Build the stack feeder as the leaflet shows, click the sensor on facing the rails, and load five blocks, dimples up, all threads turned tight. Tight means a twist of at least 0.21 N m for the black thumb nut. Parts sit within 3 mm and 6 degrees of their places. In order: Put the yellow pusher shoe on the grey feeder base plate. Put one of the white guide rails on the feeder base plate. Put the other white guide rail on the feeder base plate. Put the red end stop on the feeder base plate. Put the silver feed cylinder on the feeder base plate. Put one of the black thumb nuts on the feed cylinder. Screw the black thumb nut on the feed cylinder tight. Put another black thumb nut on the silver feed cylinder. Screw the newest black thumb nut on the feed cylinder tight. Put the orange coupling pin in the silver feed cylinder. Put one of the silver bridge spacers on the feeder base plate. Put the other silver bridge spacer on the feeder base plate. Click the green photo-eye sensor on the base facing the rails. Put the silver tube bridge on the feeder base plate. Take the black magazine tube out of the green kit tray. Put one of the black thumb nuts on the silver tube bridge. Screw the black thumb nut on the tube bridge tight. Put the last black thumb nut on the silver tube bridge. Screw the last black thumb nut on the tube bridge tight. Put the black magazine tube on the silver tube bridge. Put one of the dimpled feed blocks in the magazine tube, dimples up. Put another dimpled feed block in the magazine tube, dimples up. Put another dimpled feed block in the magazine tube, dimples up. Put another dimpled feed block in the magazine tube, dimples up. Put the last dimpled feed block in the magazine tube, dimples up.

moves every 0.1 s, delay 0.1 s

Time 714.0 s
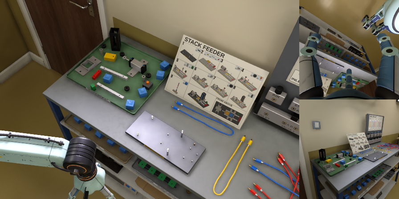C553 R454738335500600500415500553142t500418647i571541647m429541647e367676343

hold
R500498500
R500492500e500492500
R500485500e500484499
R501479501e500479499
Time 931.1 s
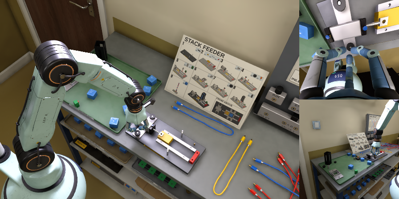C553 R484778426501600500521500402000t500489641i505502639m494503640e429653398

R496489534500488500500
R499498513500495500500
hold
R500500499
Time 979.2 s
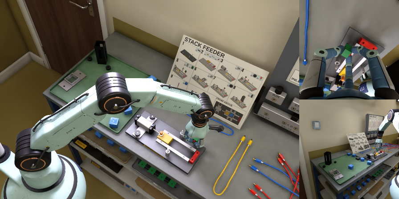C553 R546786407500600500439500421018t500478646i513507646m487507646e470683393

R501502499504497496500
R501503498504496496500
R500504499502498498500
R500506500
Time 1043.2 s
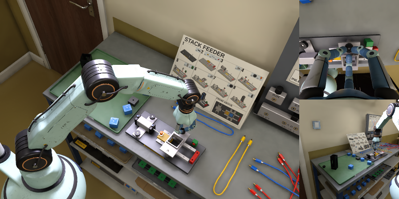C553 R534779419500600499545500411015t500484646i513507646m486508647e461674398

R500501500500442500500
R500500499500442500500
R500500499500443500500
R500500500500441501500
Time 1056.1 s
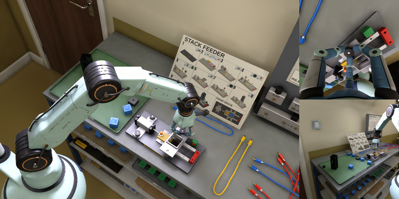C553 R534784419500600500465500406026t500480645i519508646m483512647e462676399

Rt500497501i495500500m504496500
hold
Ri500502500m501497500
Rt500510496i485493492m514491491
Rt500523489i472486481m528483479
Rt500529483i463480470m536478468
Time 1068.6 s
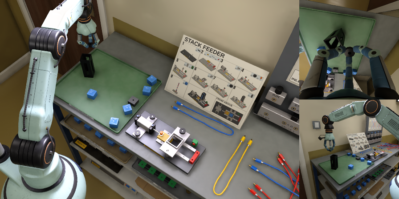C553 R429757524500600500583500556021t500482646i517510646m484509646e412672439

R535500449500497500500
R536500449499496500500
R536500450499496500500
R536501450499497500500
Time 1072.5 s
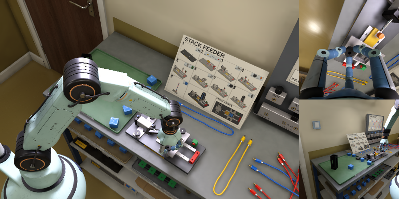C553 R517781396500600500561500579021t500482646i517510647m484509646e450662388

R500506500
R500506500
R500505500
R500506500
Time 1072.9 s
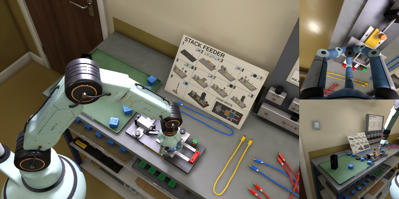C553 R517783396500600500561500579021t500482646i517510646m484509646e452663389

R500500500
hold
hold
hold
hold
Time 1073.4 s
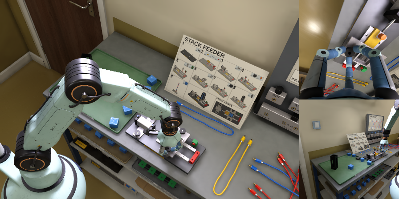C553 R517782396500600500561500579021t500482646i517510646m484509646e451663388

Rt501509496i485492492m512493494
R500501500500510500500
R500501500500531500500
R500502500500548500500
R501502500500553500500
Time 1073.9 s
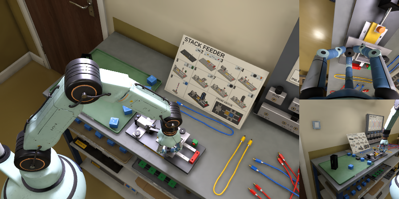C553 R517783396500600500588500548021t500482646i517510646m484509646e451663389

R501502500500554501500
R501502500500555500500
R501502500500555500500
R501502500501555500500t501510496m512495495
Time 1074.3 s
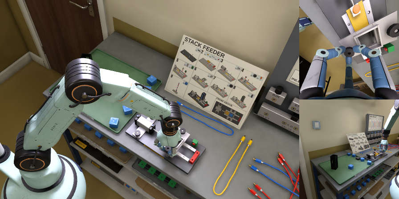C553 R517783396500600500595500469021t500481646i517509646m484508646e452663389

R501502500500554500500
R501501500500554500500
R501502500500555500500
R501502499500555500500
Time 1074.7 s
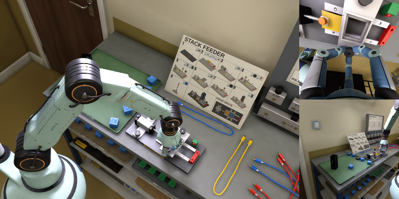C553 R517783397500600500542500409021t500481646i516509646m484508646e452663389

R501502499500554500500
R501502499500554500500
R501502499500554500500
R501502499500555500500
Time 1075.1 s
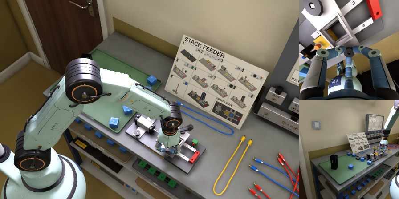C553 R517783397500600500472500404021t500481646i516509646m484508646e452663389

R501502499500555500500
R501502499500555500500
R501502499500544500500
R500501499500522500500
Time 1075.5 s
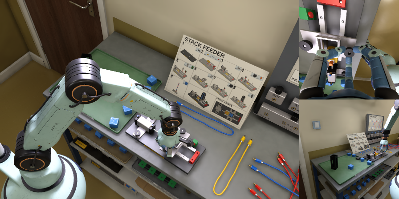C553 R517783397500600501411500454021t500482646i516510646m483508646e452663389

Rt501510496i487491493m514495494
hold
hold
R500499499t500506498i492495497m508497497
Rt500501500i499500500m501500500
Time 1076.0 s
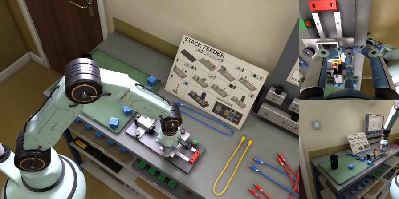C553 R517783397500600501407500464021t500481646i516509646m484508646e451663389

Rt500498500i501501500m498501500
Rt500498500i502501500m498501500
Ri501501499
R500500499
R500498499t500505500i497498501m505499500
R500492500i498498501m501501500
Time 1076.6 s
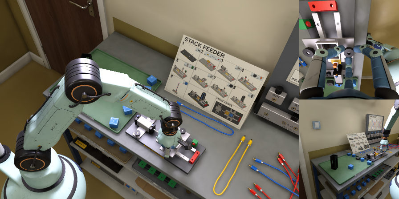C553 R517782396500600500407500464026t500479647i518511646m481509647e451663388

R500486500499496500500t500500499i497498501
R500489500499475500500t500503498i498499499m504498498
R500496500500453500500t500507497i493496496m510495496
R500500500500444500500t500509498i492495496m511494496
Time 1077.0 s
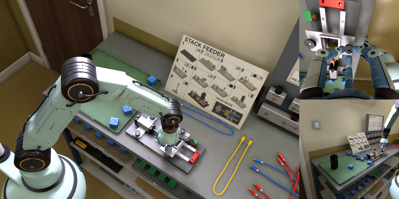C553 R517778396500600500419500441020t500482646i515509646m483509646e449661388

R500500500500442500500t500499500i500499500m499501500
R500500500500442500500t500501500i497498500m502499500
R500500500500441500500t500496502i504503503m495503503
R500500500499442500500t500502500i498499500m502499500
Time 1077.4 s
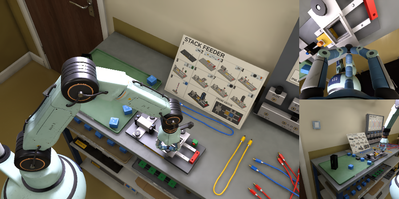C553 R517778396500600500506500400010t500486645i511506645m489507645e449661388

R500500500499441500500t500506497i493496496m508496496
R500500500500442501500t500499501i501500501m499500501
R500500500500442501500t500497502i504502502
R501501500500441500500m495503503
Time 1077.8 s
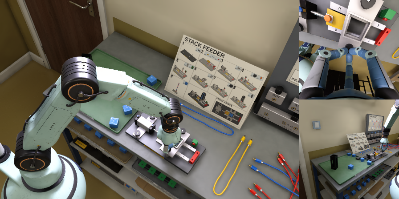C553 R517778396499600500581500442010t500486646i510506645m489506645e449661388

R500500500500441500500
R500500500500443500500
R500500500500442500500
R500500500500441500500
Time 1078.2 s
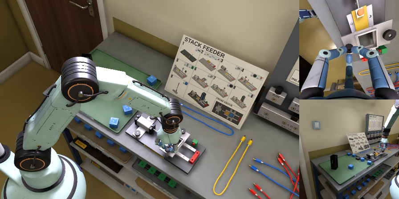C553 R517778397500600500599500516014t500485647i513507646m487508646e449661388

R500500500500441500500
R500500500500441500500
R500500500499441500500
R500500500499441500500
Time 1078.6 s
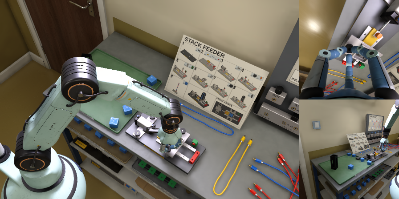C553 R517778396500600500549500587014t500485647i513507646m487508646e449661388

R500500500500442500500
R500500500500442500500
R500501500500446500500
R500505500500466500500
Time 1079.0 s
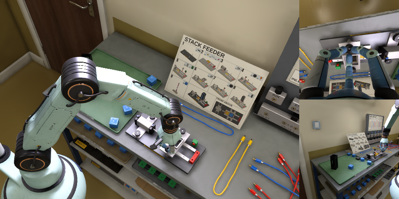C553 R517778397500600500455500589014t500485647i513507646m487508646e449661388

R500509500
R500507500
R500506500499500500500
Ri500501501m499501501
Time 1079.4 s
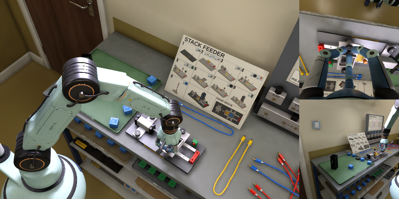C553 R517779397500600500446500584014t500485647i513507646m487507646e450662388

hold
R500506499500505500500
R500505499500525500500i501502502m499501502
R500505500500547501500
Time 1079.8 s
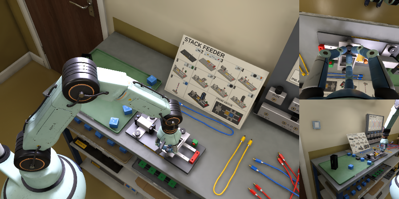C553 R517779396500600500460500592014t500485647i513506646m487508646e450662388

R500505500500557501500
R500505500500560500500m498501502
R500505500500560500500i501503502
R500505500500560501500m497501502
